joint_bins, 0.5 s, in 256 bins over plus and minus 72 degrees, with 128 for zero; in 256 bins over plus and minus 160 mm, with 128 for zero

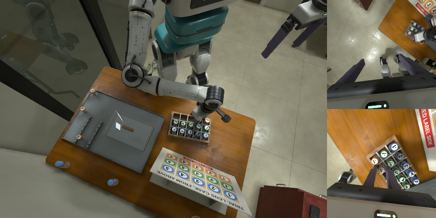R joints 59 31 -69 91 -117 94 42, 478 -150 56, 0 0 -100, 21 -98 0, 32. L joints 106 32 -74 97 -72 112 -109, 420 133 379, 0 0 -100, 0 -100 0, 128. Torso joints 366. Base. Camera 652 -419 852, -34 15 -93, 38 93 1

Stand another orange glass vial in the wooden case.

130 146 134 147 137 135 129 63 128 128 128 128 128 128 128 255 128 128 128 128
